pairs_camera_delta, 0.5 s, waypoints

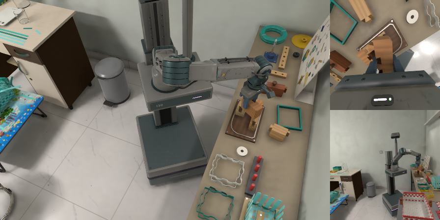R 382 -29 1200, 6 61 79, -82 48 -31, 39. Base. Camera 1104, -6 -61 -79

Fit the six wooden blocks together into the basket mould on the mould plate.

position x=-20 y=+42 z=-23 rotation rx=-2.1 ry=-17.8 rz=-23.0 grip=-10 | base forward=+0 left=+0 turn_left=+0.0
